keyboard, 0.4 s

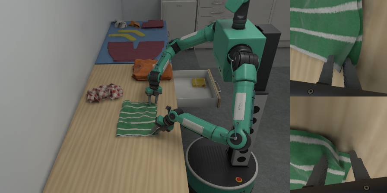R 26 1089 1511, -8 99 -9, 93 10 34, 41. L 29 1082 1200, -60 76 24, 78 62 -2, 18. Base. Camera 1896, -2 57 82, 100 3 0

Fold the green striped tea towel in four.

R> d6 r27 w1 L> d33 r15 s5 l3 z3
